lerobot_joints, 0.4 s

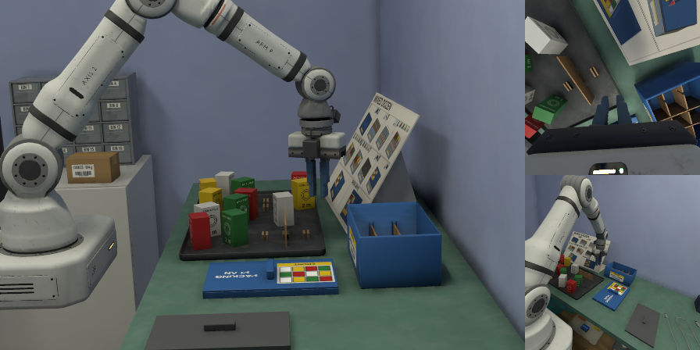R joints -13 33 94 0 53 -56, 614 127 120, 0 0 -100, 93 -36 0, 14. Torso joints 472. Base. Camera 572 -1500 520, -4 98 -22, 100 4 -4
{"j1.pos": -13.0, "j2.pos": 33.1, "j3.pos": 94.0, "j4.pos": -0.2, "j5.pos": 52.8, "j6.pos": -55.6, "grip.pos": 13, "t1.pos": 472.4, "forward.pos": 0.0, "left.pos": 0.0, "turn_left.pos": 0.0}

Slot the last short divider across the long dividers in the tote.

{"j1.pos": -17.6, "j2.pos": 30.5, "j3.pos": 99.1, "j4.pos": -0.4, "j5.pos": 50.4, "j6.pos": -67.4, "grip.pos": 13, "t1.pos": 472.4, "forward.pos": 0.1, "left.pos": 0.0, "turn_left.pos": 0.0}
